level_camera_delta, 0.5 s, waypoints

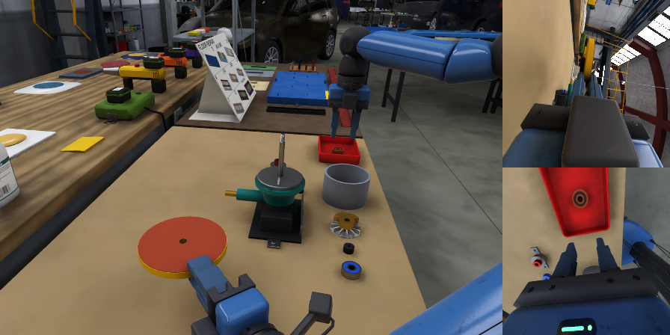R 245 322 858, 0 100 0, 99 0 -16, 39. L -60 321 342, -51 0 86, 0 -100 0, 10. Base. Camera 416, 1 44 90, 100 -1 0

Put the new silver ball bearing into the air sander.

R468500313499500500503 L500500500500500500490 B500500500
